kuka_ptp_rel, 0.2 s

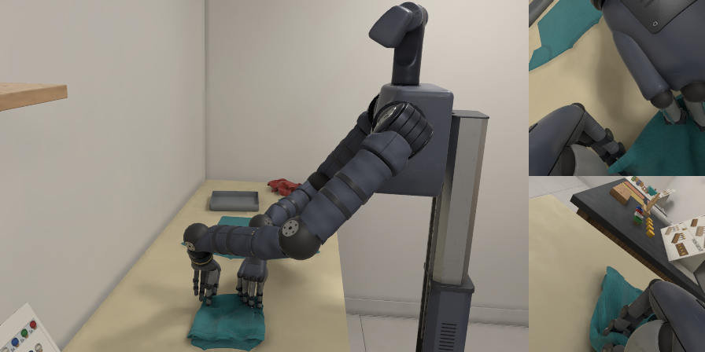R joints 36 9 -73 75 -112 43 136, 406 134 41, -1 15 -99, 0 99 15, 4, tips 14 33 124, 21 50 125, 4 53 124, -13 49 122, -27 49 109. L joints 41 23 -53 63 -108 67 111, 537 135 42, 0 16 -99, 0 99 16, 7, tips 14 -28 125, 21 -51 126, 3 -50 127, -12 -47 122, -28 -49 109. Torso joints 849. Base. Camera 203 1395 726, 15 -96 -24, -99 -16 3

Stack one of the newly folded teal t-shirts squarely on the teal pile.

R: PTP_REL {A1 1.29, A2 0.56, A3 0.31, A4 3.31, A5 -1.43, A6 2.03, A7 3.75}
R: GRIP(0.0)
R: SET_thumb({thumb_x -0.1, thumb_y 1.2, thumb_z -0.7})
L: PTP_REL {A1 0.79, A2 1.61, A3 0.34, A4 3.53, A5 0.32, A6 2.06, A7 2.34}
L: GRIP(0.3)
